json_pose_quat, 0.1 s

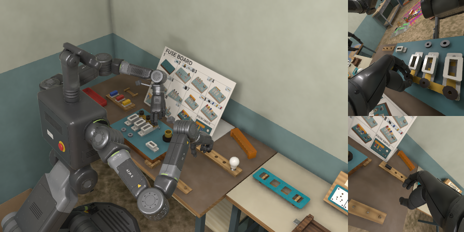R 358 -416 172, 0 0 -100, 100 0 0, 31, tips 15 24 124, 23 69 125, 6 70 125, -10 40 66, -22 39 60. L 428 -39 79, 0 0 -100, 71 71 1, 17, tips 17 -30 124, 24 -61 126, 6 -62 125, -10 -43 56, -22 -42 51. Base. Camera -507 -1193 1272, 53 58 -62, 74 -67 1
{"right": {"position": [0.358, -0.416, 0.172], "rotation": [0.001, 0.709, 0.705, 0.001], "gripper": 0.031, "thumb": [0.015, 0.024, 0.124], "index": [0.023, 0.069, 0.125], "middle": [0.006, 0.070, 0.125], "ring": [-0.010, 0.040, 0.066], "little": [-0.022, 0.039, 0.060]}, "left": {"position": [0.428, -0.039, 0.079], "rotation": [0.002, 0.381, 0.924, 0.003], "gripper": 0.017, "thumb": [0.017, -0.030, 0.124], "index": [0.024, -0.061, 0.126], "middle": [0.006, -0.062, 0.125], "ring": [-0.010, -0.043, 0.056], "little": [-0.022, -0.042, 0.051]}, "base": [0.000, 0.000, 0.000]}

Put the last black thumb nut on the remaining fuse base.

{"right": {"position": [0.359, -0.416, 0.172], "middle": [0.006, 0.071, 0.125], "little": [-0.021, 0.039, 0.060]}, "left": {"position": [0.429, -0.041, 0.078], "rotation": [0.002, 0.608, 0.794, 0.002], "gripper": 0.002, "thumb": [0.014, -0.043, 0.120], "index": [0.023, -0.056, 0.124], "middle": [0.006, -0.058, 0.123]}}
